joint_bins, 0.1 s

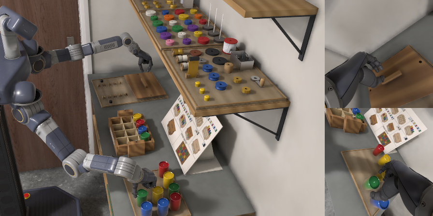R joints 46 59 7 55 33 -108 -75, 502 -515 917, 0 0 -100, 79 61 0, 42, tips 15 7 124, 15 86 125, 7 43 74, -10 40 66, -21 39 60. L joints 39 81 -61 38 61 -62 -1, 710 420 949, 0 0 -100, -100 -9 0, 16, tips 15 -32 124, 23 -63 125, 6 -62 125, -10 -40 66, -21 -39 60. Torso joints 535. Base. Camera 269 -1533 2026, 23 80 -56, 97 -24 5

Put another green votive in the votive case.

128 125 128 127 128 131 126 101 128 132 128 128 123 128 128 128 128 128 128 128 128 128 128 128 128 128 128 128 128 128 42 128 128 128 128 128 128 128 128 128 128 128 128 128 128 128 128 128 128 128
